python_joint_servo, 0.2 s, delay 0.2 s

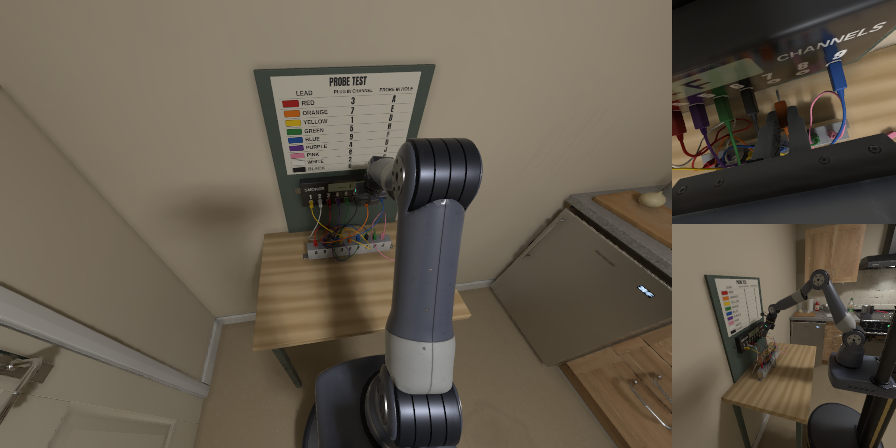R joints 7 39 76 5 40 -11, 654 -61 1069, 44 0 -90, 1 -100 0, 12. Torso joints 581. Base. Head -8 45. Camera 23 142 1609, 70 -10 -71, -14 -99 0
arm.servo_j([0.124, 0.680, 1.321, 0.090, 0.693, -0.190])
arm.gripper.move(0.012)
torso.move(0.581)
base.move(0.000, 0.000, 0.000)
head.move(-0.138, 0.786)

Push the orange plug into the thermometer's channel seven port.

arm.servo_j([0.122, 0.686, 1.318, 0.090, 0.685, -0.186])
arm.gripper.move(0.000)
head.move(-0.137, 0.787)
